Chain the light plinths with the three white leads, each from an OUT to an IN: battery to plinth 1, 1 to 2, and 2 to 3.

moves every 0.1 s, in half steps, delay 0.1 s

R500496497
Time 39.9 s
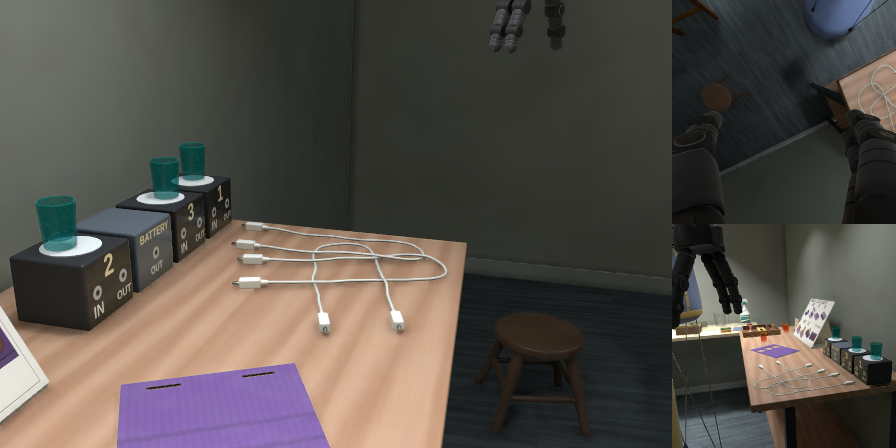C518 R588512548500600499427499431152t500408677i515590678m485590678e686376537

hold
hold
R499498496
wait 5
Rt500501500i500499500m500499500
R502498496504498502500t500509500i500491500m500491500
R505500493507494505500t500512500i500488500m500488500
R509506492511488509500t500511500i500489500m500489500
R514510491514484514500t500509499i500490499m500490499
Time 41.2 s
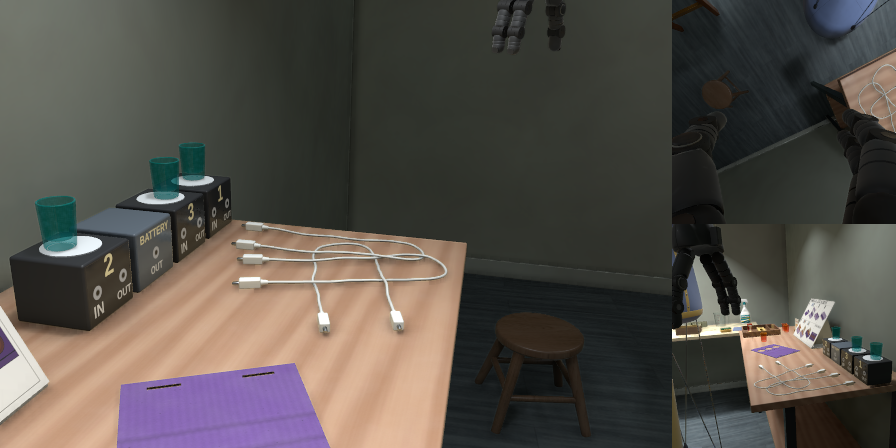C518 R588512548498600501429500430144t500416677i515582679m485582679e688377537

R517512489515482518500t500507500i500489500m500489500
R517512489518478521500t500506500i500489500m500489500
R518516487519476523500t500506500i500489500m500489500
R519516489518478524500t500507500i500489500m500489500
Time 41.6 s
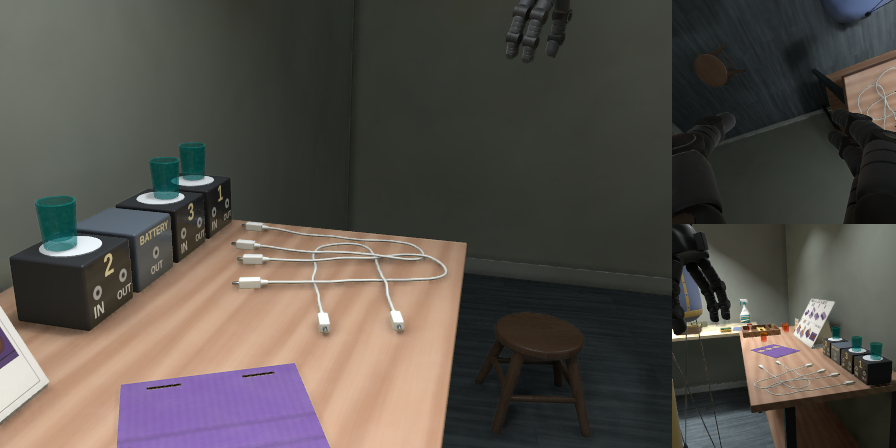C518 R591515547484598512440500420121t500426677i515569678m485569678e703383536

R519516489515478524500t500507500i500489500m500489500e616580486
R518516490513478525500t500508500i500489500m500489500e609568474
R515512490511480522500t500508500i500489500m500489500e599564472
R514510491510484518500t500509499i500488497m500488497e590570474
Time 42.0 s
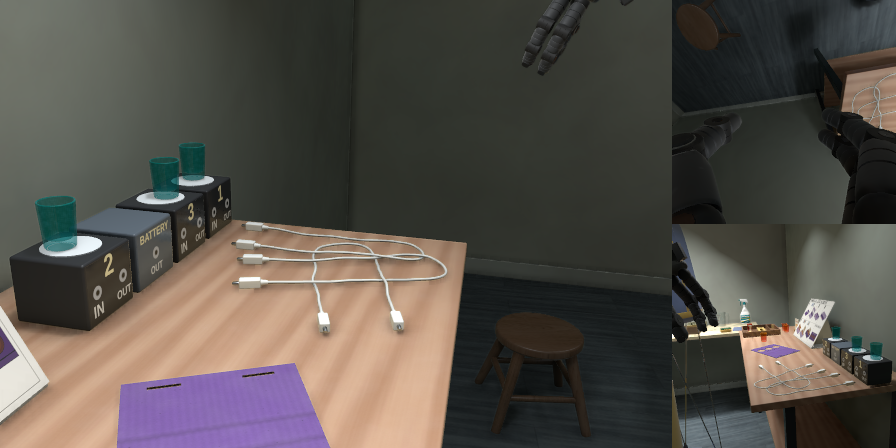C518 R595519546464591518454500411100t500434677i515556678m485556678e725398533

R512510493508486516500t500509500i500488492m500488492e585576473
R509508495506488513500t500509500i500488487m500488487e577580477
R506506495503490510500t500509500i500488485m500488485e564582483
R503506495502492509500t500511494i500489489m500489489e550570485
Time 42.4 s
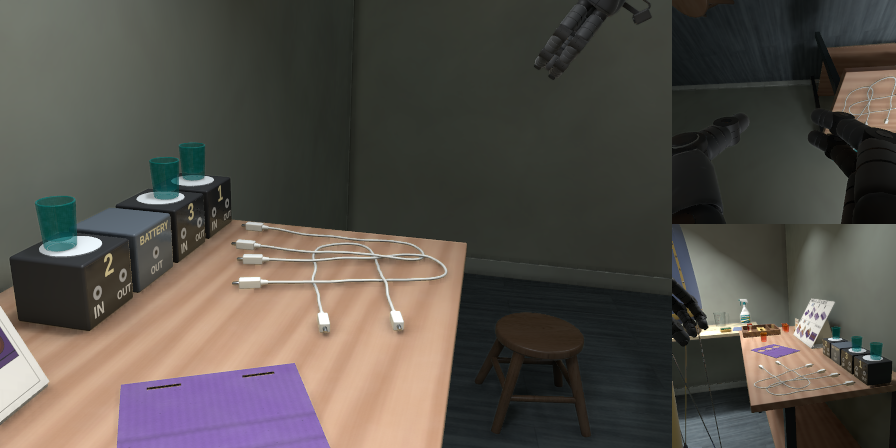C518 R597521545451585519465500407074t500445677i515541671m485541671e742411528

R503504495502494509500t500512490i500490494m500490494e544554481
R505502493505494509500t500512485i500491498m500491498
R505502493505494509500t500512486i500494499m500494499
R502506493503490510500t500510491i500495500m500495500
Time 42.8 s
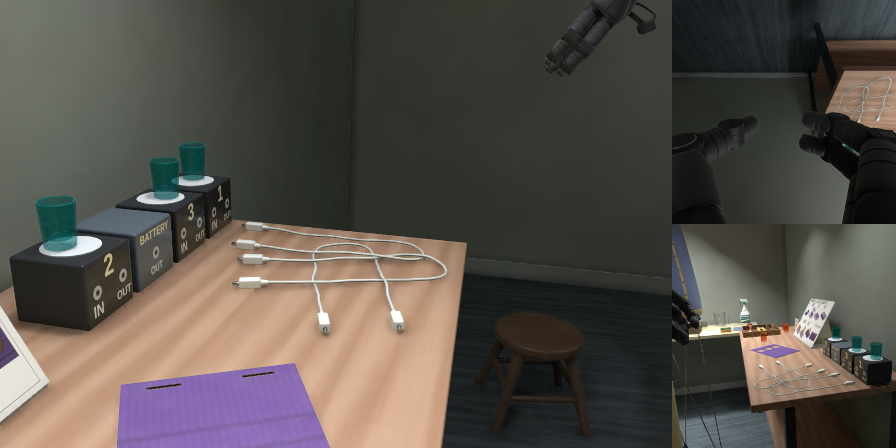C518 R598523544444581518470500405046t500459667i515528660m485528660e751423524

R504512492503486513500t500508496e528486468
R504514492504486517500t500506499e524474467
R490516488504488515500t500505500
R472520482502490509500
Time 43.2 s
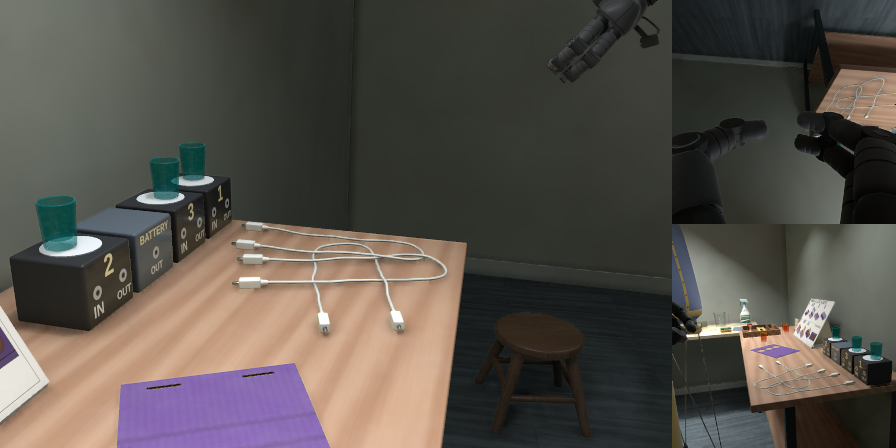C518 R599525543434574514479500402031t500470658i515524660m485524660e756423519

R462522480500492503500t500505499i500498499m500498499
R463516484499496498500t500502500i500501500m500501500
R465512483499500496500i500501500m500501500
R466510481500500494500t500500501i500501500m500501500
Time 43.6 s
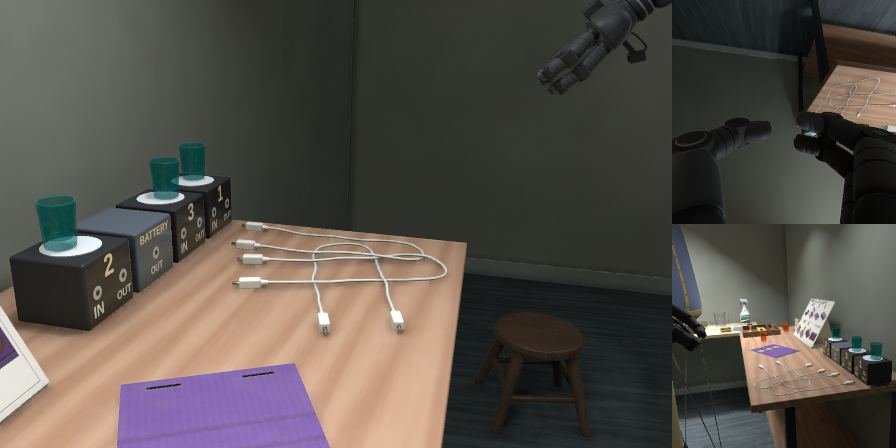C518 R592530540431572510485500401025t500475658i515523660m485523660e756438523

R466510481500500494500
R465512483499500493500e465634524
R460512484499500493500e449622527
R456512482499500493500e438610529
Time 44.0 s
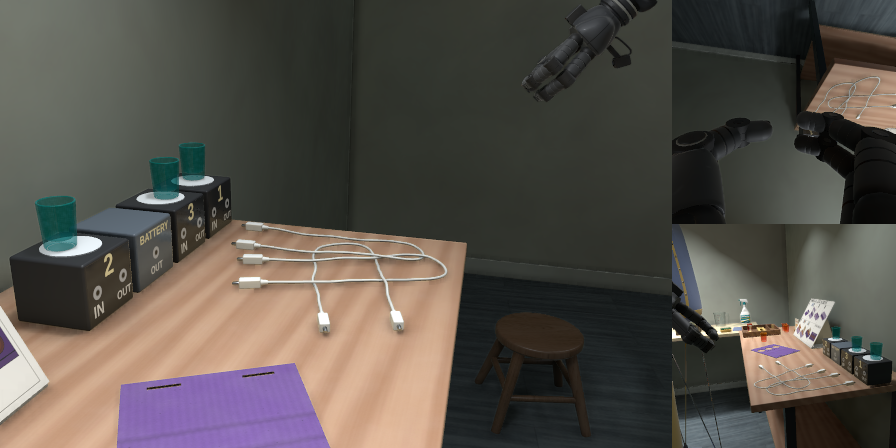C518 R585533536434574510485500401026t500475659i515524660m485524660e750468529

R459512479499500493500
R459512479501502492500
R449516477499502490500
R438520473498500488500
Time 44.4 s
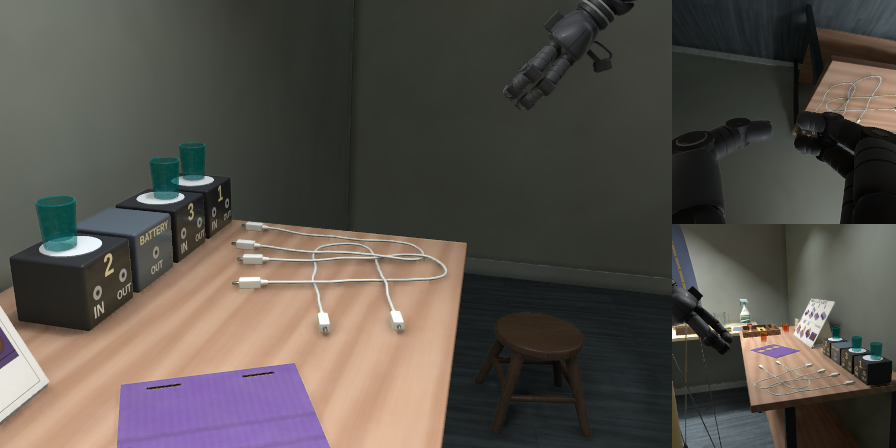C518 R576536533437577510485500401026t500475659i515524660m485524660e735490535

R430524470500500487500
R425526466500500487500
R424528465498500486500e369540534
R430526470498500486500e387500537
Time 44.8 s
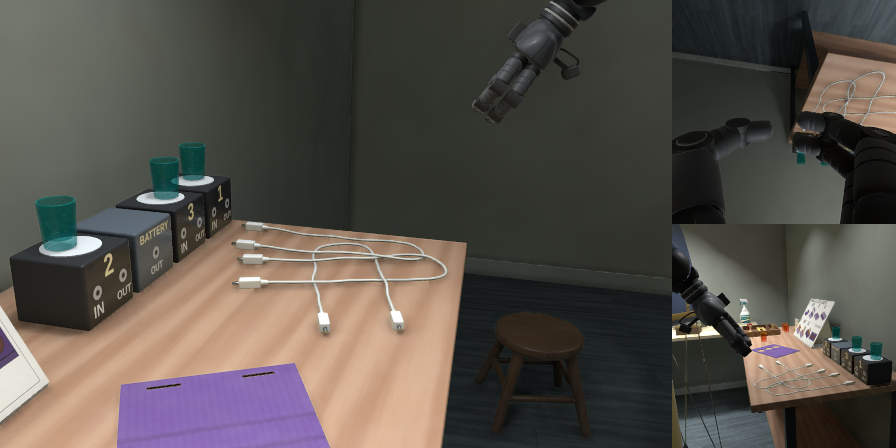C518 R562542528444582508485500401026t500475659i515524660m485524660e707508543

R437520472500500487500e407472539
R440520472499500490500e416464534
R433524470499500490500e409464532
R427526469498500488500e398462528
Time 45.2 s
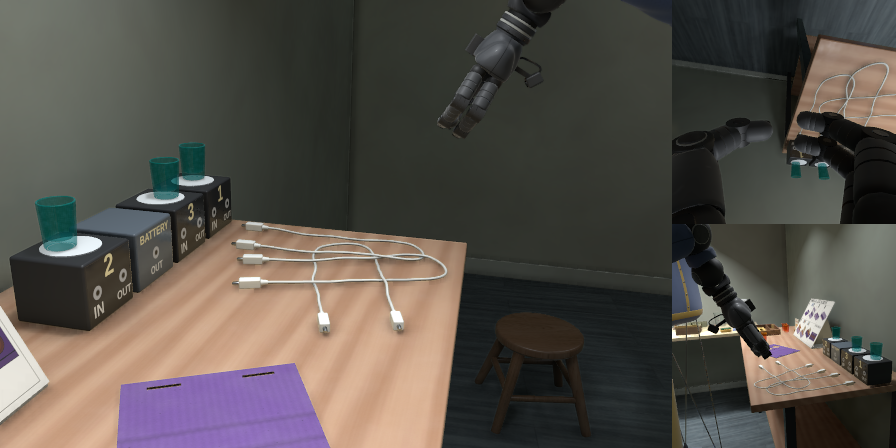C518 R547548522451587507485500401026t500475659i515524660m485524660e683505551

R419528466497500487500e386462522
R414530463498500486500e375456519
R413532461498500486500e375444516
R414532463498500486500e377428512
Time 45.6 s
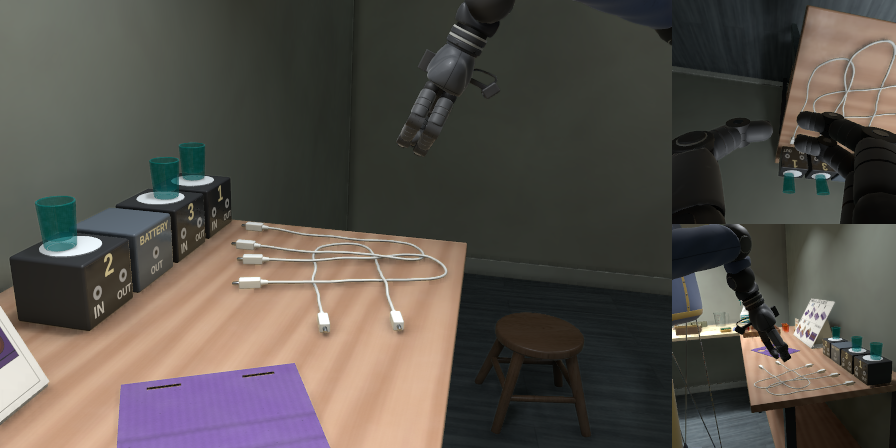C518 R530556515460592506485500401026t500475659i515524660m485524660e657496557

R414530463498500486500e373420504
R414530463497500487500e373418494
R414530463497500487500e373414486
R414530465498500486500e370412476
